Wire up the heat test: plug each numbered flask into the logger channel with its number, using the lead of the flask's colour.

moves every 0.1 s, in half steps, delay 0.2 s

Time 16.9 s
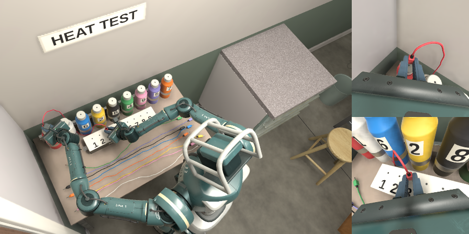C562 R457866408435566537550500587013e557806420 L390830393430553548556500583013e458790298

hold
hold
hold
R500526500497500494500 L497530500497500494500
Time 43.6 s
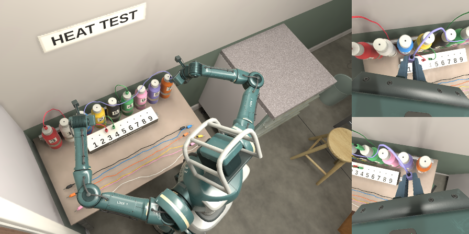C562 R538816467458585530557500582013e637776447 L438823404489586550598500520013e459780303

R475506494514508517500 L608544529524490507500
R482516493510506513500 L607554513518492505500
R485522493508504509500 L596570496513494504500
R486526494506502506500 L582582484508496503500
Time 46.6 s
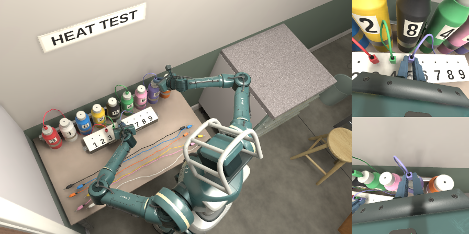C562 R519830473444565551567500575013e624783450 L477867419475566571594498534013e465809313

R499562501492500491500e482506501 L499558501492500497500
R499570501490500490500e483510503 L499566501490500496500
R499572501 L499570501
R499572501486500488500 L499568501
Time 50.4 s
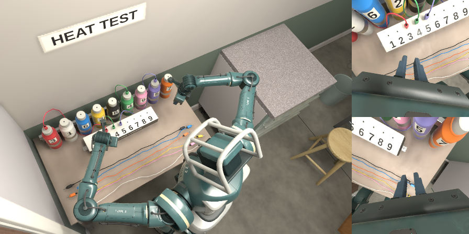C562 R549836443488599504528499596019e631777448 L464841379502596527599501489019e458782290

R524550482498468463500 L464536446469538511500
R524554482499468465500 L466538447469538514500e500498511
R526556481502466465500 L467540448470538515500e500498511
R523556481505464465500 L468542450471536519500e500502511
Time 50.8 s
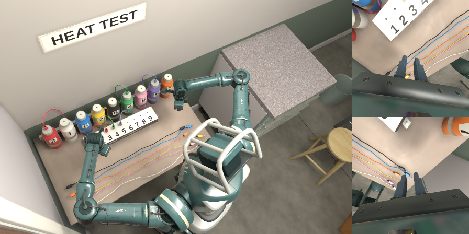C562 R555846439516599500505499600019e619777450 L456848367501600503592500461019e458783291

R524558479505464465500 L468546450471534522500e500506511
R526560478508464465500 L468546450471532525500
R527562476510466468500 L470548451471530528500
R527556476512470472500 L470550451471528531500
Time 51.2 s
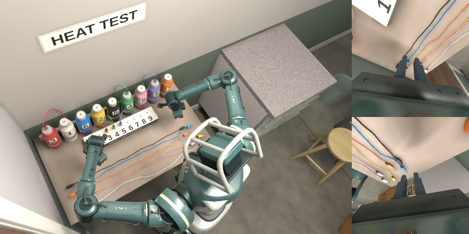C562 R561859435541591510478499598019e605781450 L449857356486598483578500437019e458783293

R527548479510474476500 L470550451471526531500
R526540481507482482500 L471546456475522529500
R521530485507488487500 L475542463481516527500
R513516490504494493500 L482532473485508522500
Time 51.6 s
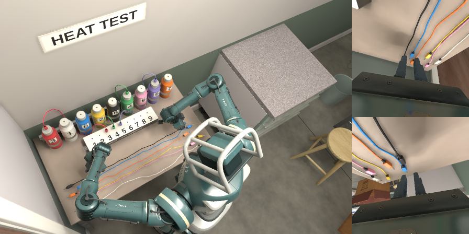C562 R566871430555579527457499590019e592788447 L442868345461587469563500422019e458786295

L489522480488504517500
L493512490e501502516
Le500498506
L500498500500500500500
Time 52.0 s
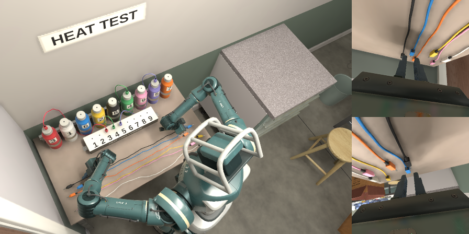C562 R569875428558574533451499587019e588792445 L438875339445575463556500417019e458790298

L500498500
R501502501 L499502499
R517510506 L487510490
R532516510 L476518478e499514479
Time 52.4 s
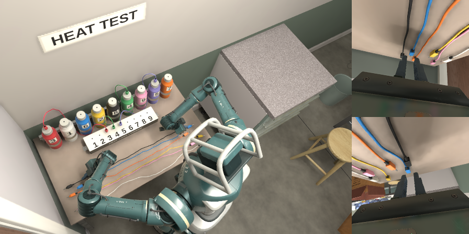C562 R569874428558574533452499587019e589792446 L438875338444574463556500417019e458790299

R539522512499500499500 L472524474e500526475
R535526511 L475526477
R521528507 L483526486
R508526503 L493526493499500501500
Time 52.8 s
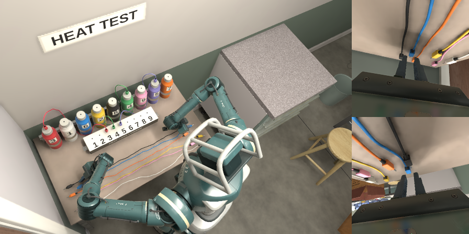C562 R575878429558574533452500587019e593793447 L434879335444574463556500417019e458793295

R501520501 L499522499
R499514501 L500516500500500500500
R499508499
R499506499 L500506500
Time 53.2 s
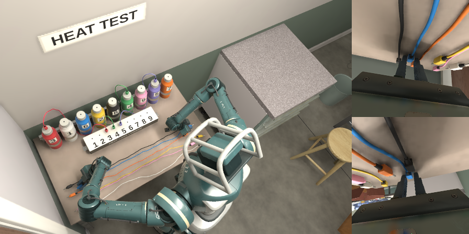C562 R578883430559574532452500587019e594796447 L431884333444574462556500417019e459796295

hold
hold
R499506499499500501482 L500506500501500499481
hold
R500506500
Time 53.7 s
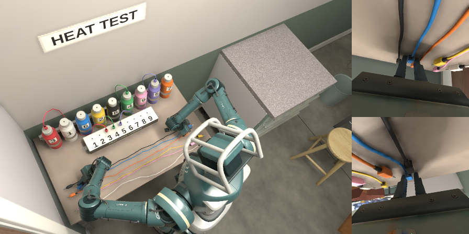C562 R578883431559574533452500587019e594796447 L431884333444574462556500417019e459796295

hold
hold
hold
R494484500497504506500 L500484508504494496500
R487460498493508513500e529462513 L501458513509486489500
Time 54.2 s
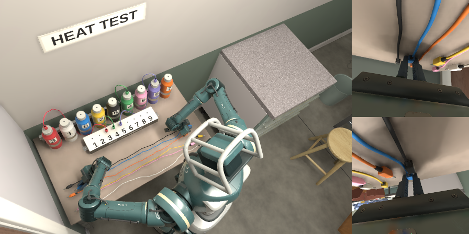C562 R578883430559574533451500587013e594796447 L432884332444574462556500417013e459796295

R477428502490516521500e545446515 L500424517514474483500
R467410504488522525500e558440514 L497404523519464479500e496476484
R459408509488526528500 L491404531523460478500e497458489
R456416515491526528500 L485414534524460479500e497458500
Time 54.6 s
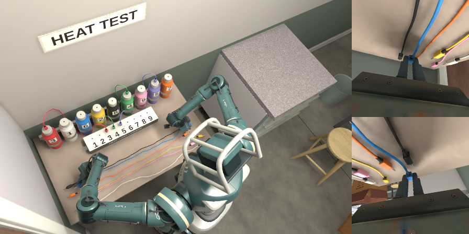C562 R575875430554580526457500590013e599789449 L431876335454580461564500424013e458792292

R453424518491524528500 L478420538524460482500
R452430519492524530500 L477426539526458483500
R449434522494526528500 L475432541529458486500
R446436525495526530500 L472434543528458489500
